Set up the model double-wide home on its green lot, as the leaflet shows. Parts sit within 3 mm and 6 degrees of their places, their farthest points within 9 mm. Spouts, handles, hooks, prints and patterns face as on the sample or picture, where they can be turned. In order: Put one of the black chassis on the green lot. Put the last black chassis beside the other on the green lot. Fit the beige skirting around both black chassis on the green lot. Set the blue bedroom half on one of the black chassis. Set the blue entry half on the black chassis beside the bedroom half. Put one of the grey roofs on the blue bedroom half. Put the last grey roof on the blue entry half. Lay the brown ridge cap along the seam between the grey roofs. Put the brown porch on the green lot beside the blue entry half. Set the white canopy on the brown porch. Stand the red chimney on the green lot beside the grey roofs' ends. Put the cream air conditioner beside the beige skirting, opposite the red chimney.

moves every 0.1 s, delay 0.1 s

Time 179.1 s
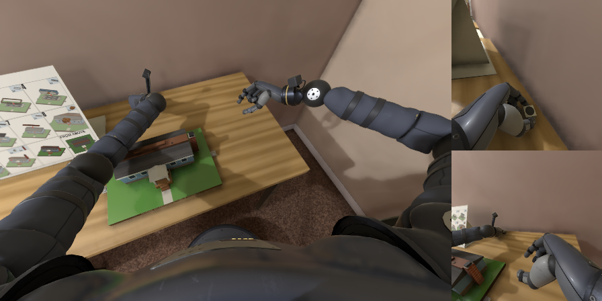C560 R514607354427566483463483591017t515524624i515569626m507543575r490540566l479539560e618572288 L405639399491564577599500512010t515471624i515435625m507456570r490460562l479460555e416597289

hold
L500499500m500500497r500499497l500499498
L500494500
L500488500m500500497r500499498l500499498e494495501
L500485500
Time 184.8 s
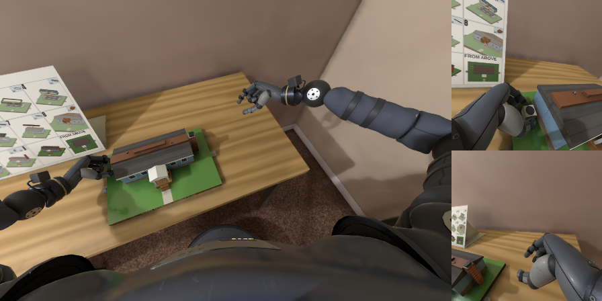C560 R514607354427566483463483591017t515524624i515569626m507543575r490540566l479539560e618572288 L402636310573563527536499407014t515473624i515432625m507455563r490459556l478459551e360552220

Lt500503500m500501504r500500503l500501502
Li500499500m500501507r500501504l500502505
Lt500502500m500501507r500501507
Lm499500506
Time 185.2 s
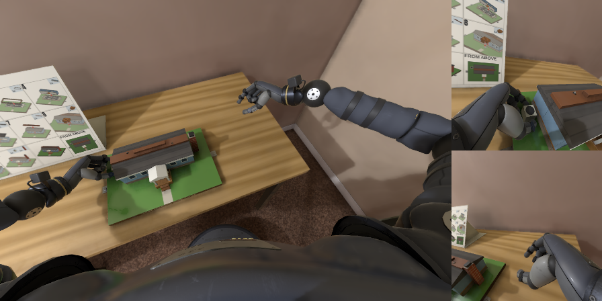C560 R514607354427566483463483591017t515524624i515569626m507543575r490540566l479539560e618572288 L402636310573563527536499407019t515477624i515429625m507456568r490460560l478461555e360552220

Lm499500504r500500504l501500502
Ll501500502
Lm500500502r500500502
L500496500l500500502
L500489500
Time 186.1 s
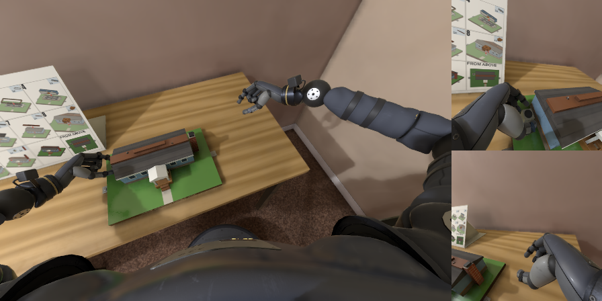C560 R514607354427566483463483591017t515524624i515569626m507543575r490540566l479539560e618572288 L401629308573563526534500406020t515478624i515429625m506457574r490460566l478461559e360547215

L497471473509518503500
L498473476508521504500
L498476478506520503500
L499479480504517502500
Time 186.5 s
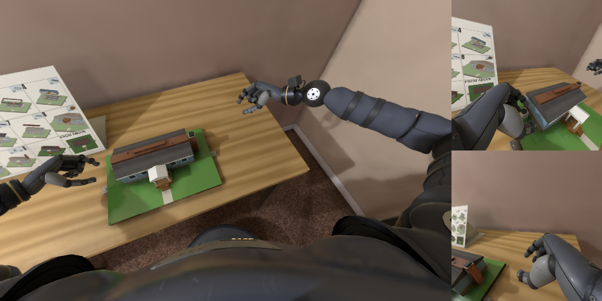C560 R514607354427566483463483591017t515524624i515569626m507543575r490540566l479539560e618572288 L400616296575564515509512401020t515478624i515429625m506457574r490460566l478461559e363536208

L501482483503514501500
L502485487502509500500
L502491492501505500500
L502496497
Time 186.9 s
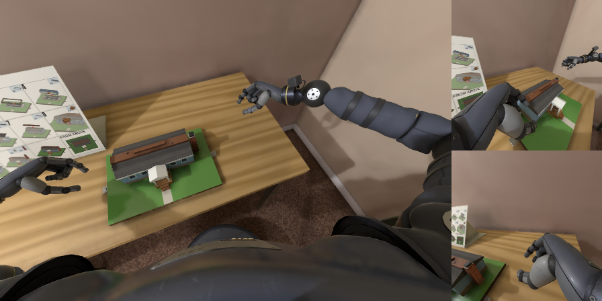C560 R514607354427566483463483591017t515524624i515569626m507543575r490540566l479539560e618572288 L400608288575566503488517402020t515478624i515429625m506457574r490460566l478461559e365530205

hold
hold
hold
hold
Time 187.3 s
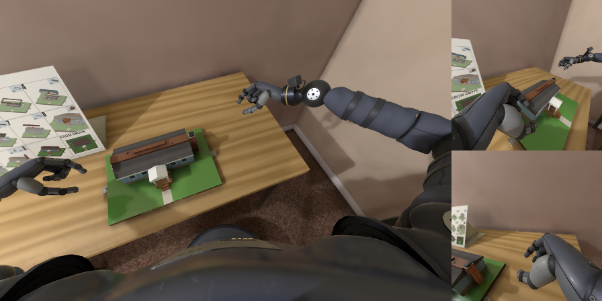C560 R514607354427566483463483591017t515524624i515569626m507543575r490540566l479539560e618572288 L400607287575566501486518402020t515478624i515429625m506457574r490460566l478461559e365530205

hold
hold
hold
hold
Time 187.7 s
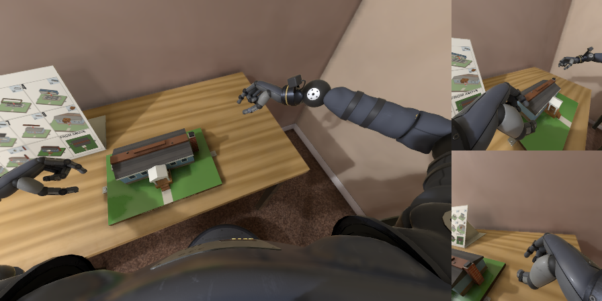C560 R514607354427566483463483591017t515524624i515569626m507543575r490540566l479539560e618572288 L400607287575566501487518402020t515478624i515429625m506457574r490460566l478461559e365530205

hold
hold
hold
hold
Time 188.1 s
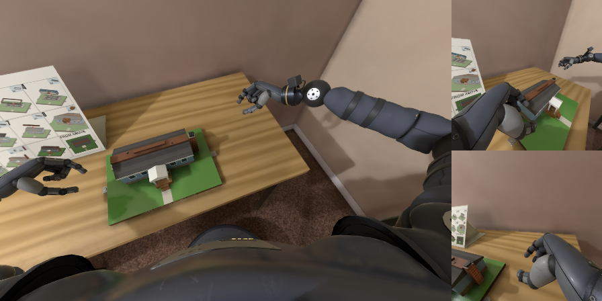C560 R514607354427566483463483591017t515524624i515569626m507543575r490540566l479539560e618572288 L400607287575566501487518402020t515478624i515429625m506457574r490460566l478461559e365530205

done
